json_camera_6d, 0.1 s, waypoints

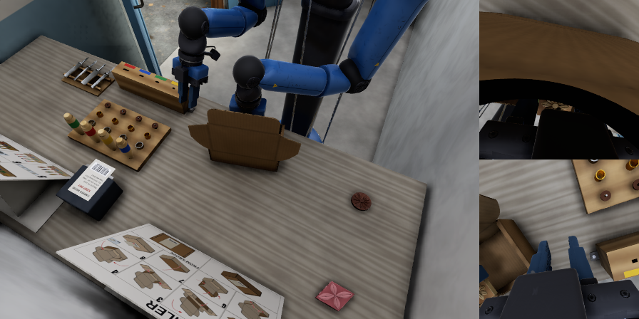R -158 -180 830, -19 73 65, -82 -48 31, 28. L 24 -92 831, 1 51 86, -98 -18 12, 49. Base. Camera 770, -1 -51 -86
{"right": {"position": [-0.158, -0.180, 0.830], "rotation": [-0.542, 0.474, -0.694, -0.819, -0.485, 0.308], "gripper": 0.028}, "left": {"position": [0.024, -0.092, 0.831], "rotation": [-0.210, 0.842, -0.496, -0.978, -0.175, 0.117], "gripper": 0.049}, "base": [0.000, 0.000, 0.000]}

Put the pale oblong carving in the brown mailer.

{"right": {"position": [-0.158, -0.180, 0.830], "rotation": [-0.542, 0.474, -0.694, -0.819, -0.485, 0.308], "gripper": 0.028}, "left": {"position": [0.025, -0.080, 0.851], "rotation": [-0.212, 0.838, -0.502, -0.977, -0.177, 0.116], "gripper": 0.039}, "base": [0.000, 0.000, -0.001]}
